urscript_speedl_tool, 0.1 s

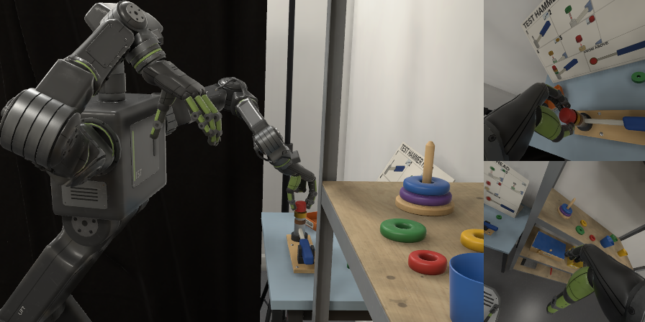R -102 212 1000, 0 100 0, 97 0 -23, 96, tips 15 -12 123, 21 106 124, 4 106 125, -13 107 122, -28 104 102. L 176 518 1508, 1 100 0, -87 1 -49, 28, tips 15 -22 124, 24 -64 126, 6 -65 125, -10 -40 66, -21 -40 59. Base. Camera 636, 0 25 97, 100 -1 0

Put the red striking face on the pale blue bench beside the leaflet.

speedl(in_tool([0.000, 0.000, 0.000, 0.00, 0.00, 0.00]), a=5) # right
rq_move(0) # right
set_thumb([0.000, 0.000, 0.000]) # right
set_index([0.000, 0.000, 0.000]) # right
set_middle([0.000, 0.000, 0.000]) # right
set_ring([0.000, 0.000, 0.000]) # right
set_little([0.000, 0.000, 0.000]) # right
speedl(in_tool([0.000, 0.000, 0.000, 0.00, 0.00, 0.00]), a=5) # left
rq_move(226) # left
set_thumb([0.005, -0.050, -0.011]) # left
set_index([-0.009, 0.029, -0.013]) # left
set_middle([0.000, 0.022, -0.006]) # left
set_ring([0.000, -0.002, -0.024]) # left
set_little([-0.001, 0.000, -0.011]) # left
set_base([0.000, 0.000, 0.00])
